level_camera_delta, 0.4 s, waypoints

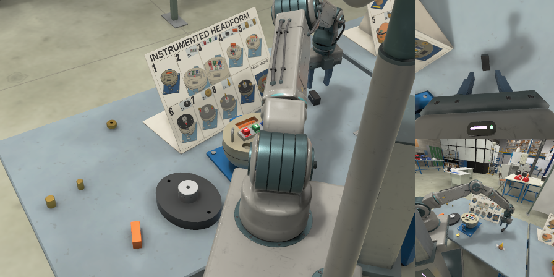R 348 996 1383, 0 100 -1, 96 0 29, 48. Base. Camera 1079, 0 66 75, 100 -1 0

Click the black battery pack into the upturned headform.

R500553512501499500500 B500500500
